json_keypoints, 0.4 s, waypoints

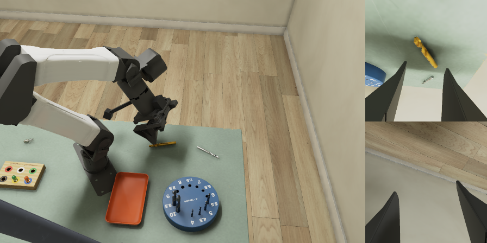R 398 -293 122, 5 2 -100, 4 100 2, 75. L 234 277 39, 33 -45 -83, 80 60 0, 49. Camera -20 -241 716, 37 57 -73, 85 -53 2
{"right": {"points": [392.2, -295.8, 241.6, 396.2, -340.6, 120.6, 399.8, -245.7, 122.9]}, "left": {"points": [194.2, 331.6, 138.4, 261.9, 298.0, 38.9, 206.4, 256.6, 39.3]}}

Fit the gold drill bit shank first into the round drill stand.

{"left": {"points": [196.9, 328.8, 107.9, 266.9, 280.5, 18.9, 222.2, 248.0, 18.5]}}
